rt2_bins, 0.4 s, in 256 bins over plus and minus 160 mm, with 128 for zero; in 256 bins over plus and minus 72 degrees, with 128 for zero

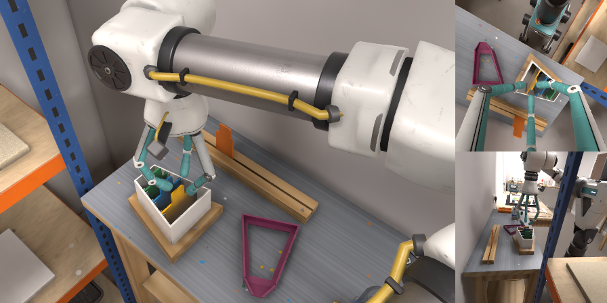R 432 33 983, -1 1 -100, 10 100 1, 27, tips 0 -20 200, 17 10 200, -17 10 200. Camera 154 -228 1503, 55 35 -76, 58 -82 4

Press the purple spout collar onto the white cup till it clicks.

0 152 60 100 127 127 127 141 128 109 128 144 137 128 113 137 128
